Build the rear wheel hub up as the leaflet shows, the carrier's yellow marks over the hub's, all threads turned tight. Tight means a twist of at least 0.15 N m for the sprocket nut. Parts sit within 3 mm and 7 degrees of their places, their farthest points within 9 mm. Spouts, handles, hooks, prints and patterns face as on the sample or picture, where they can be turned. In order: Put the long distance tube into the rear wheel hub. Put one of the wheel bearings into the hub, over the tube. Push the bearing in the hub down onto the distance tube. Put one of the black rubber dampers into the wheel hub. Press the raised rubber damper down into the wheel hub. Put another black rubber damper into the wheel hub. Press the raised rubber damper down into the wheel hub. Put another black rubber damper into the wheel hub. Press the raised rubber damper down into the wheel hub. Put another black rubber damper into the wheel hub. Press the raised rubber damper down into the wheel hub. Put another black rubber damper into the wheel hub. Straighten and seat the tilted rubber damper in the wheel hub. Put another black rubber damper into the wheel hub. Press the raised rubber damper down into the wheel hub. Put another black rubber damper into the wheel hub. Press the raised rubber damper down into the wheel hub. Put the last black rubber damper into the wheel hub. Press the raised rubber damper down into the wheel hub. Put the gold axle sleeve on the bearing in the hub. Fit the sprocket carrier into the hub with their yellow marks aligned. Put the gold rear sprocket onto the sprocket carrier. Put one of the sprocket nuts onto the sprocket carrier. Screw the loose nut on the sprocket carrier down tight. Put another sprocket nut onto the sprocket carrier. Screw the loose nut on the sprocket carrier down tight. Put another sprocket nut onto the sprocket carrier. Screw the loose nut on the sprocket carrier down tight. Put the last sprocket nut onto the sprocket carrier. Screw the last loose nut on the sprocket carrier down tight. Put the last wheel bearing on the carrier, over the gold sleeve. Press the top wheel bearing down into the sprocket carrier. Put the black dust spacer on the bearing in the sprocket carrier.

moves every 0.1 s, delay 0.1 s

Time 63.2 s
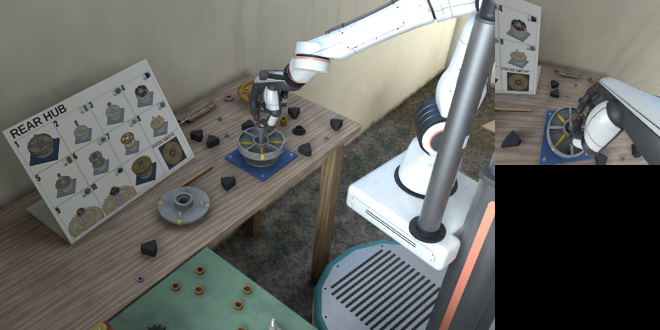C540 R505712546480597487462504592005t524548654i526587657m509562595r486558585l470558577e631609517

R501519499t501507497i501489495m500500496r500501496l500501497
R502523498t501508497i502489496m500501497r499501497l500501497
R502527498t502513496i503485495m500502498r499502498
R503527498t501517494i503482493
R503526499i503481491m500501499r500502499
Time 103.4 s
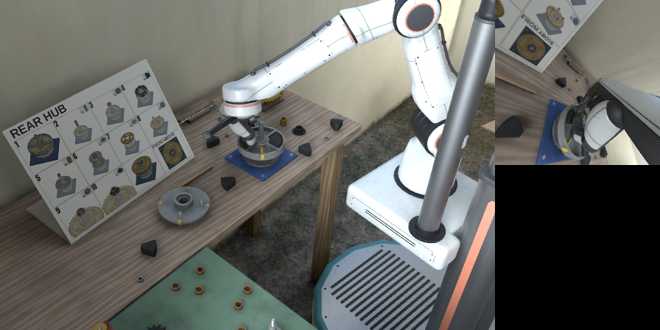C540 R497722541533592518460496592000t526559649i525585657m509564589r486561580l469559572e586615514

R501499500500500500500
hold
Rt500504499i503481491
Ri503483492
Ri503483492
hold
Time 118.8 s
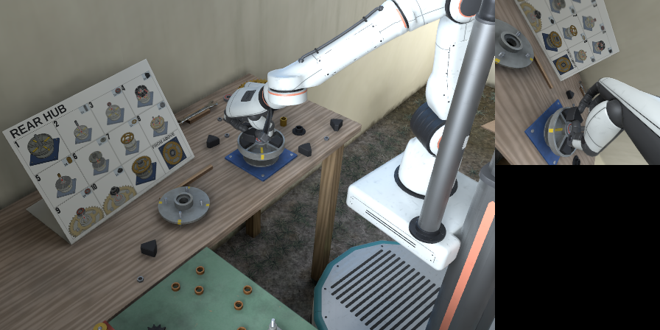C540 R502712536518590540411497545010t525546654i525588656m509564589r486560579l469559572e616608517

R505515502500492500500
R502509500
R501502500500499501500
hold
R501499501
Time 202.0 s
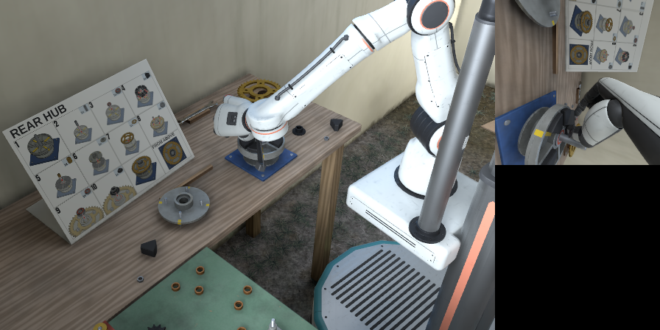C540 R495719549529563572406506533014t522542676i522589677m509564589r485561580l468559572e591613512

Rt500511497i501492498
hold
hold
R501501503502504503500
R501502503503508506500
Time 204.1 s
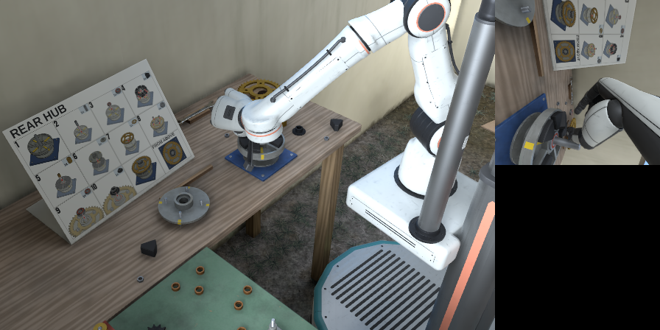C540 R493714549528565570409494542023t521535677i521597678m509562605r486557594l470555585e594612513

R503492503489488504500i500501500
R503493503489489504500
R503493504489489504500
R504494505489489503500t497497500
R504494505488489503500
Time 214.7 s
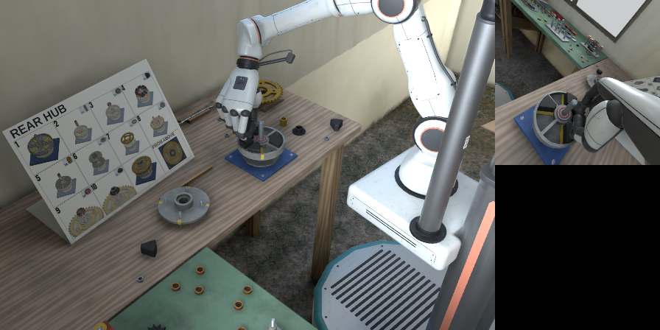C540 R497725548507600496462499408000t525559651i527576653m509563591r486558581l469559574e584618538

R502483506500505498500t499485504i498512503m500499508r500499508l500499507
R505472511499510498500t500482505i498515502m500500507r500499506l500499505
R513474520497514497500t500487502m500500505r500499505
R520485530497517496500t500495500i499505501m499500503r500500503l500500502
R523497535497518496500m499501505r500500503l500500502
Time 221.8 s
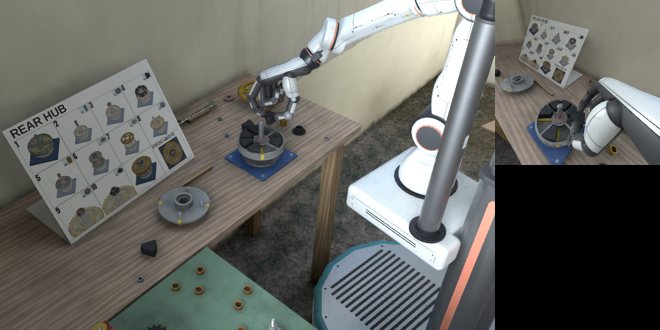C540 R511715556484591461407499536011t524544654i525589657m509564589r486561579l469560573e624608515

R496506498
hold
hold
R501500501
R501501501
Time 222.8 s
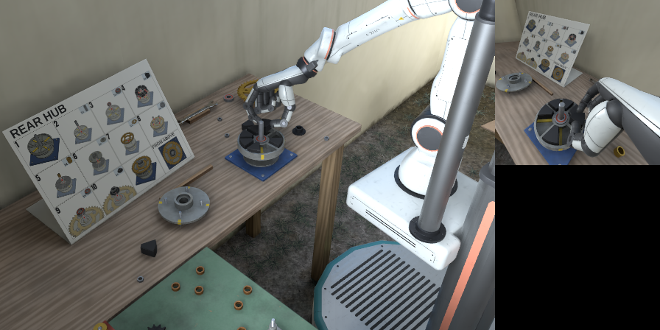C540 R509722555482590461408498538011t524544654i525589657m509564589r486561579l469560573e621608518

R500506500500500500500t501505498i501495498
R501504500t500502499i500498499
Rt500499500i500501500
Rt500499500i500501500
Rt500498500i500502500
hold
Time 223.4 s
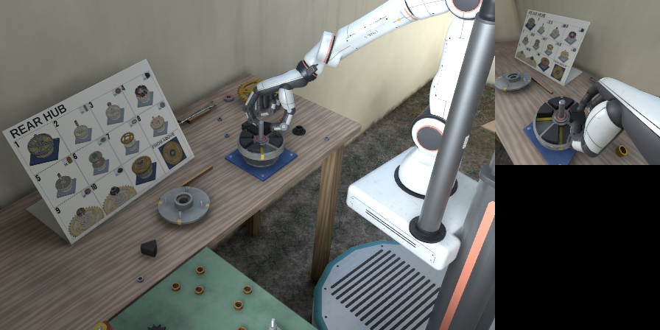C540 R509724555482590461408498538014t524542654i525591656m509564589r486561579l469560573e619608519

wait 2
Rt500504500m500498517r500497514l501496512
Rt500506500
Rr500498511
Rt500502499i500497499m500500502r500500502l501500502
Rt501504498i501493498m500500496r500501496l501501497
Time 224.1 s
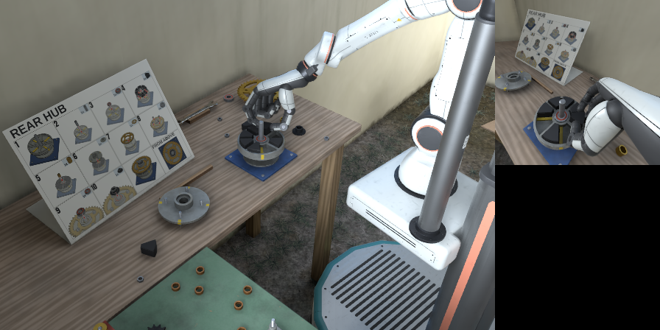C540 R509724555482590461408498538011t524545655i525592656m509562605r486557593l470556584e620608519

Rt501507497i501490497r500500496
Ri501492497m500500495r500500496l501501496
R502499500500502500500t501508497i501492497m500500495r500500496l501501497
R502499500500504500500t501506498i501494498m500500497r500500497
R502499500t500502499i500498499m500500501r500500501l500500501
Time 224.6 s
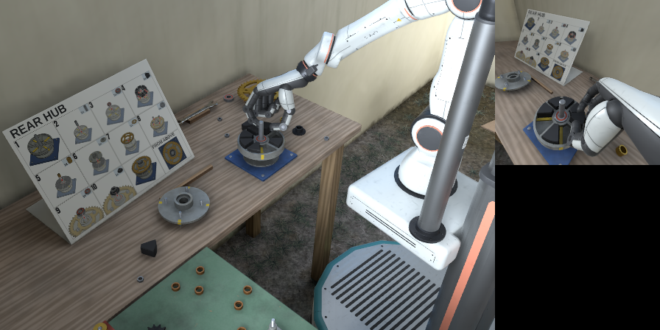C540 R509724555481590462408498540009t525545654i525589656m509562598r486558587l470557579e620608518

Rt500499500i500501500m500500504r500500503l500499502
R501499500500501500500t500498500i500501500m500500503
Rr500500501l500500501
hold
hold
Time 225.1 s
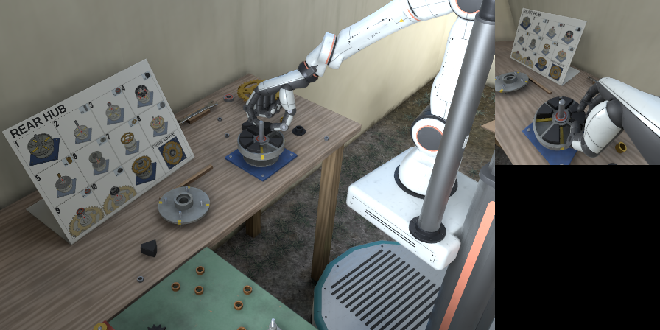C540 R510723555480590462409498542012t525543654i525591656m509562601r486557590l470557581e621608518

R500496499503499497500
R499492498507498494500t500503500m500500505r500500504l500499504
R499490498510498493500t500505500i499500500
R499492498511498492500i500501500
R498493500511498492500
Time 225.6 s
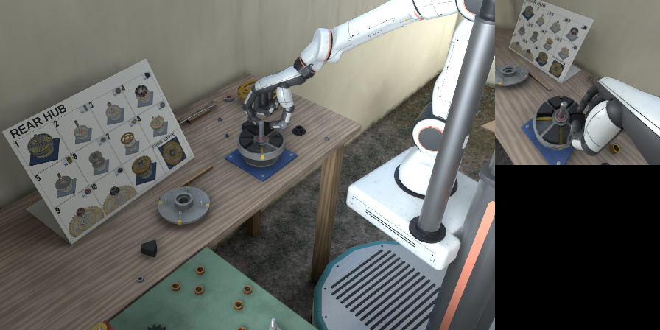C540 R510721554491596474408502540008t525547654i524592656m509562605r486557593l469556585e625608515

R498495502511498491500t500501499i501496499m500500499l501500499
R499497503511498491500t501509496i502487495m500500496r500500497l501500496
R499498503511498492500t500501501i500496501m499500500r499500500l501500500
R499499502507499496500t500500502i500498502l500500501
R500500501t499498503i500499503r500500502
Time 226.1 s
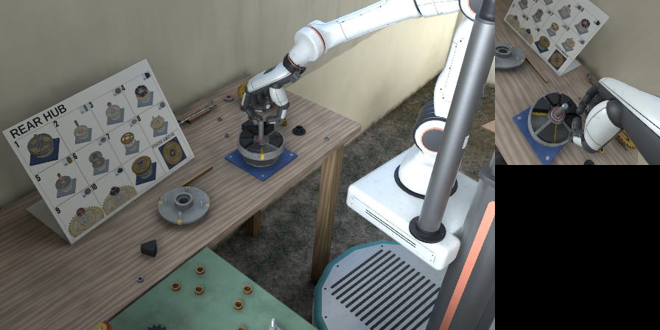C540 R509720557505600492408508538002t525551654i525586656m509561605r486557593l470556584e624608516

R502504501t499502500i500495500
R503508500500500500500t499504500i500495500
R502510500t501506497i501494497m500501499r500500499l500500499
R503513499t502513493i502487493m500500496r500500496l500500496
R505515498t503519489i504480488m501500495l501501496
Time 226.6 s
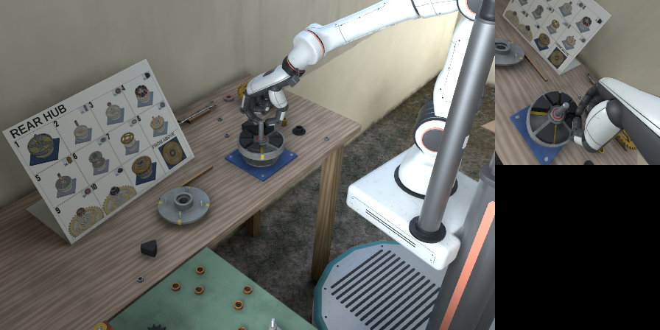C540 R509723557505600492408507538000t525558651i527578653m509562603r486557592l469556583e623608517

R505515499t502515493i503485492m500500495r500500496l501501496
R505516499500500500500t502512496i502488495m500500495r500500496l501501496
R505517498501500501500t502511496m500500496r500500496
R506518498501500501500t500494505i499504504m500500507r500500506l500499506
R506519498501500501500t501501502i500498501m500500506r500500504l500499504
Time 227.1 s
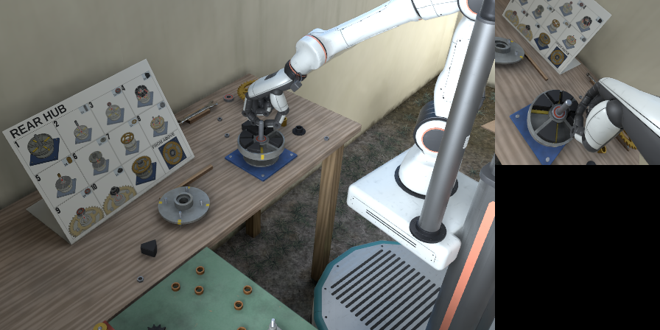C540 R510724557502600494408504538000t525560649i527576651m509561596r486557586l470557578e624608517

R506519499500500500500t501507499i501492498m500501500r499501499l500501500
Rt502511498i502489497m500500495r500500496l501501496
Rt502511497i502489496r500500496l501501497
Rm500500496r500501496l501501497
Rt501510497i501490496m500500496r500501496l500501497
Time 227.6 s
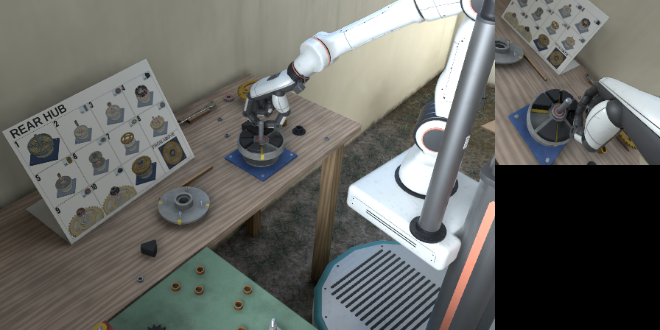C540 R510724557499600495408501539000t525560649i528575651m509561597r486558586l470557578e625608516

R504519498i501490497m500500496r500501496l500501497
R504520498t501510498m500500496r500501496l500501497
R504519498i501491497l500501497
R504520498t502509498m500501497r499501497
R504521498m500502498r499502498
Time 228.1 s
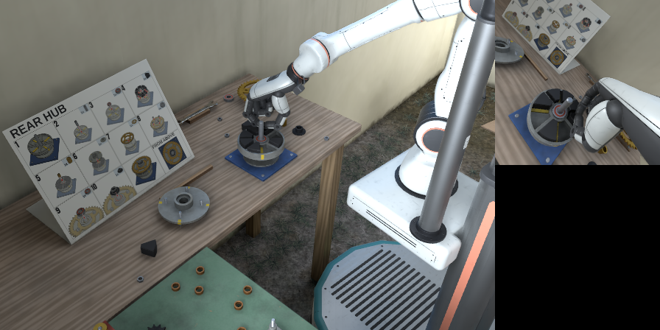C540 R510725557499600495408501538000t525560649i528575651m509562591r486559581l469559573e624608517

hold
Rt502510498i501490497
Rt502511498
R504518498
R505509499t501506500i500494499m500500503r500499502l501499502
R504498499t500496504i499503503m500500506r500499505l502496504
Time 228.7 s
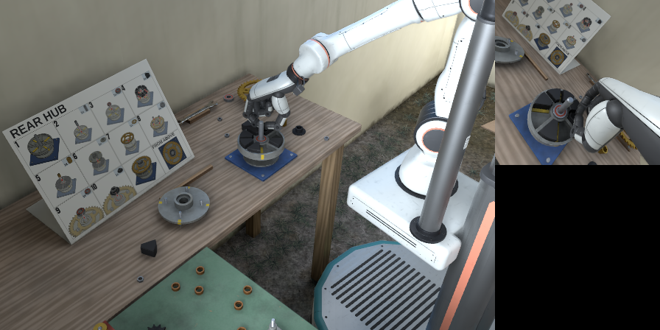C540 R510725557500600495408502538000t525560649i527575651m509564589r486560580l469559573e625608516

R503482499498503499500t500484505i498514504m500497511r500497511l501497510
R500466497498507501500t500481505i498516503m500499512r500498507
R492458489497510502500t499487502l500500506
R484461479496512502500m500500503r500500503
R477477472497513503500m499500502l500500502
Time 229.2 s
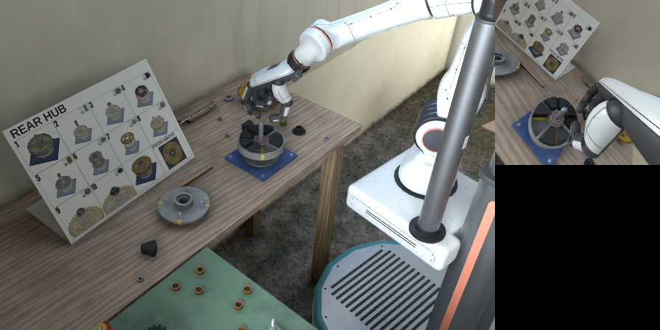C540 R509713554498600491412502547013t524543655i525591656m509562603r486557590l470556583e631609514

R472493467497512503500t500499500r500500503
R470505464497512503500r500500502
R470509463497512503500l501500500
R470511462497512504500
R470513461496513504500
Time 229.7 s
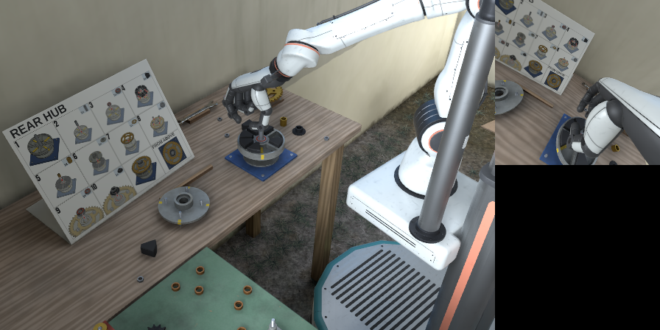C540 R492710534490599488427501568015t524541655i525592656m508562605r486557593l470556585e621608518

R470513460496514504500
R469512458497514504500
R470512457498513505500
R472513458498513505500
R472513457497513505500
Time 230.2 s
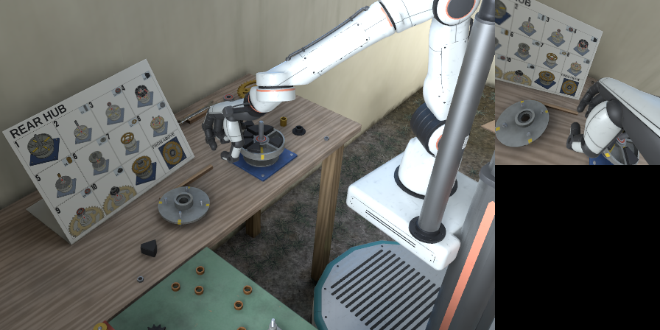C540 R475717511480597488447499585015t524541655i525592656m508562605r486557593l470556585e599611513

R472512456498513505500
R472512456498513505500
R472512455498513505500
R473512456499513505500
R473513455499513505500
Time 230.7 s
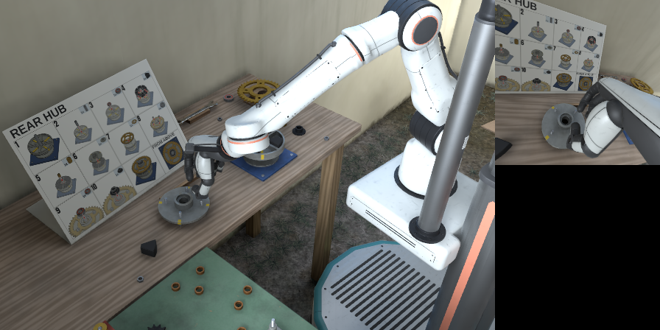C540 R458724487469595493471498596015t524541655i525592656m508562605r486557593l470556585e577622498

R474513456499513504500
R474512457499513504500
R477510460500511505500
R481508467500509504500
R485506474499507503500
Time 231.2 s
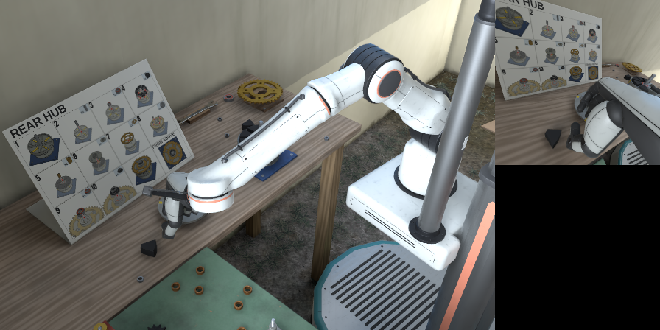C540 R445730464461592502495496600015t524541655i525592656m508562605r486557593l470556585e559644481

R488505480499505503500
R492503488500503502500
hold
hold
R501499501499499501500
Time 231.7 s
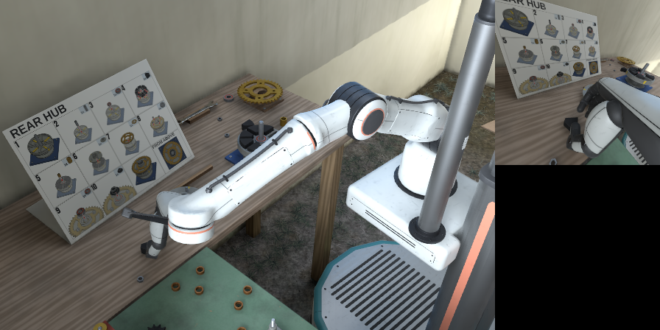C540 R440733456459591505503496600015t524541655i525592656m508562605r486557593l470556585e555654476

hold
hold
R497504501
R493510501
R492514501
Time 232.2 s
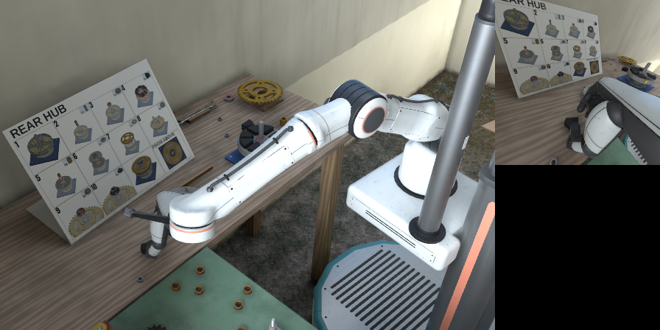C540 R439734456458591504502496600015t524541655i525592656m508562605r486557593l470556585e554656476

R494513500
R497511500
R500508501
R501504501
hold
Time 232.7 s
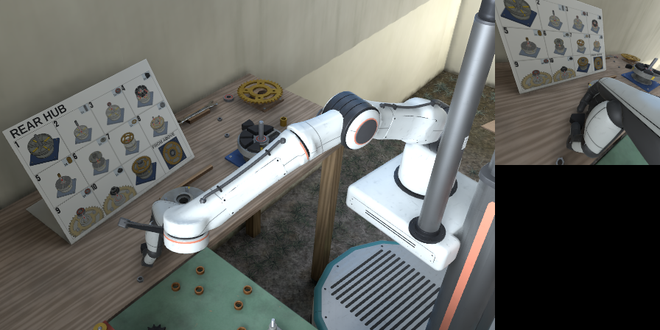C540 R436740456458591504502496600015t524541655i525592656m508562605r486557593l470556585e552660475

R501499501500501500500
Rt501503500i500497500
R500499500500500500500t500505500i500495500
hold
R501499501t500499500i500499500
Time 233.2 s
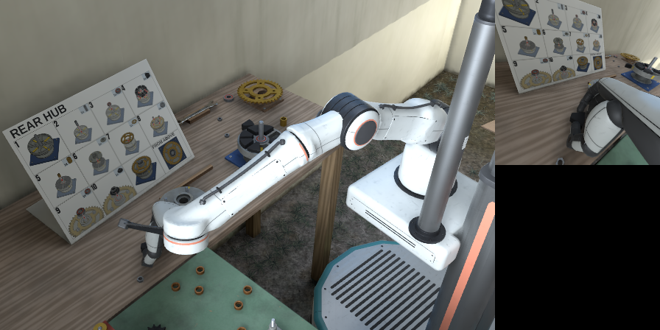C540 R436740456458591505503496600012t524543655i525590657m508562605r486557593l470556585e552660475

Rt501501499i501497498m500500499r500500499l500500498
Rt501504498i501495497m501500495r500500496l500500496
Rt501506497i501494497l501500496
Rt500507498i500494498m500500495r500500496l501501496
Rm500500496r500500496l501501496
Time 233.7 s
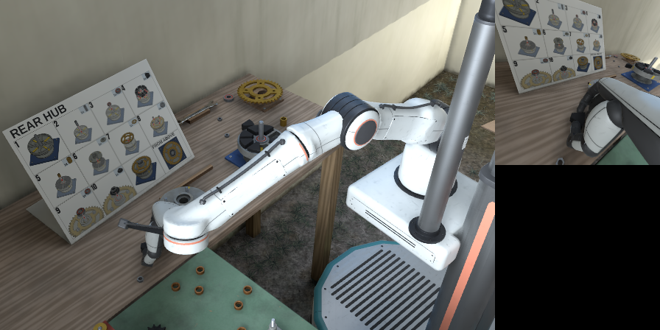C540 R436740456458591505503496600010t525544654i525589656m509562600r486557590l470556581e552660475

Ri501494498m500500496r500501496
Rt501507498i501493498m500500496r500501496l500501497
Rm500500496r500501496l500501497
Rm500500496r499501496l500501497
Rm500501496r499501497l500501497
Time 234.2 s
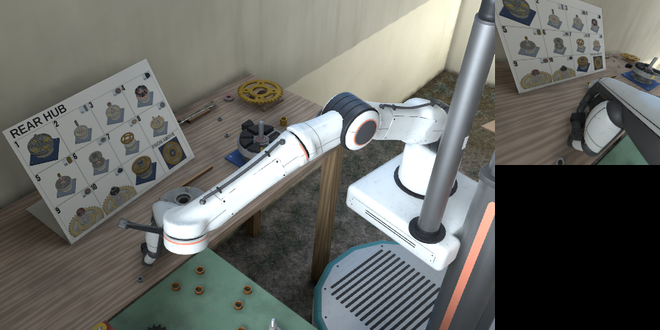C540 R436740456458591505503496600010t524544654i525588656m509562594r486558583l470558575e552660475

hold
Rm500502498r500502498l500501498
hold
hold
R504489503500502500500m500500499r499502499
R508479507500505500500
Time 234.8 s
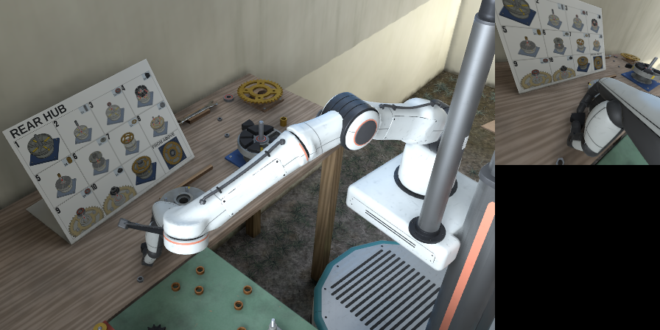C540 R436740456458591505503496600011t524544654i525588656m509564590r486560580l469559572e552660475

R517476517500508500500
R526481527500512500500
R532482533500515500500
R534485535500515499500
R534489537500515499500
